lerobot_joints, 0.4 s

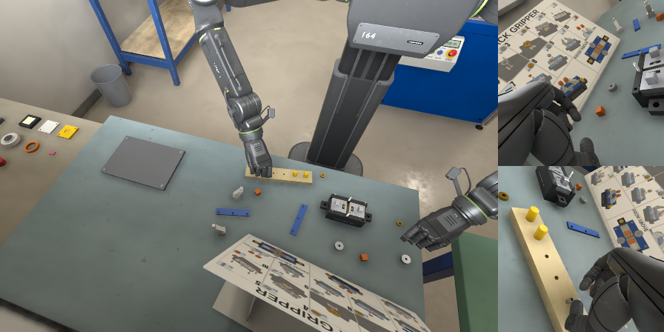R joints 93 65 -131 110 62 -18 20, 462 -254 31, -1 0 -100, 76 65 -1, 7, tips 14 25 91, 15 53 92, 5 37 62, -8 34 56, -18 33 50. L joints 78 49 -104 96 75 -18 8, 564 131 80, 13 -18 -98, -68 70 -22, 13, tips 14 -21 91, 14 -58 91, 5 -37 63, -8 -34 55, -18 -33 50. Torso joints 788. Base. Camera 855 -162 677, -52 -17 -84, -30 95 -1
{"right_j1.pos": 93.3, "right_j2.pos": 65.1, "right_j3.pos": -131.3, "right_j4.pos": 109.5, "right_j5.pos": 62.0, "right_j6.pos": -17.7, "right_j7.pos": 20.1, "right_grip.pos": 8, "right_thumb_x.pos": 14.1, "right_thumb_y.pos": 25.4, "right_thumb_z.pos": 90.6, "right_index_x.pos": 14.7, "right_index_y.pos": 52.9, "right_index_z.pos": 91.5, "right_middle_x.pos": 4.9, "right_middle_y.pos": 36.6, "right_middle_z.pos": 61.9, "right_ring_x.pos": -8.4, "right_ring_y.pos": 33.6, "right_ring_z.pos": 55.5, "right_little_x.pos": -18.2, "right_little_y.pos": 32.8, "right_little_z.pos": 49.8, "left_j1.pos": 78.2, "left_j2.pos": 49.3, "left_j3.pos": -104.1, "left_j4.pos": 95.6, "left_j5.pos": 75.4, "left_j6.pos": -18.3, "left_j7.pos": 7.6, "left_grip.pos": 16, "left_thumb_x.pos": 14.0, "left_thumb_y.pos": -21.2, "left_thumb_z.pos": 90.8, "left_index_x.pos": 14.4, "left_index_y.pos": -57.6, "left_index_z.pos": 91.3, "left_middle_x.pos": 5.3, "left_middle_y.pos": -36.5, "left_middle_z.pos": 62.6, "left_ring_x.pos": -8.1, "left_ring_y.pos": -33.8, "left_ring_z.pos": 55.4, "left_little_x.pos": -17.9, "left_little_y.pos": -32.8, "left_little_z.pos": 49.9, "t1.pos": 787.8, "forward.pos": 0.0, "left.pos": 0.0, "turn_left.pos": 0.0}

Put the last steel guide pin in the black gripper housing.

{"right_j1.pos": 88.6, "right_j2.pos": 65.3, "right_j3.pos": -127.4, "right_j4.pos": 108.6, "right_j5.pos": 59.6, "right_j6.pos": -18.0, "right_j7.pos": 20.9, "right_grip.pos": 9, "right_thumb_x.pos": 14.1, "right_thumb_y.pos": 25.3, "right_thumb_z.pos": 90.6, "right_index_x.pos": 14.4, "right_index_y.pos": 52.8, "right_index_z.pos": 91.4, "right_middle_x.pos": 4.7, "right_middle_y.pos": 36.7, "right_middle_z.pos": 62.1, "right_ring_x.pos": -8.4, "right_ring_y.pos": 33.5, "right_ring_z.pos": 55.5, "right_little_x.pos": -17.8, "right_little_y.pos": 33.3, "right_little_z.pos": 49.5, "left_j1.pos": 78.3, "left_j2.pos": 49.3, "left_j3.pos": -104.1, "left_j4.pos": 95.7, "left_j5.pos": 75.4, "left_j6.pos": -18.4, "left_j7.pos": 7.6, "left_grip.pos": 16, "left_thumb_x.pos": 13.6, "left_thumb_y.pos": -20.9, "left_thumb_z.pos": 90.0, "left_index_x.pos": 14.3, "left_index_y.pos": -56.8, "left_index_z.pos": 91.4, "left_middle_x.pos": 5.3, "left_middle_y.pos": -36.6, "left_middle_z.pos": 62.9, "left_ring_x.pos": -8.2, "left_ring_y.pos": -34.3, "left_ring_z.pos": 54.9, "left_little_x.pos": -17.3, "left_little_y.pos": -32.3, "left_little_z.pos": 50.0, "t1.pos": 787.2, "forward.pos": 0.1, "left.pos": 0.0, "turn_left.pos": 0.0}
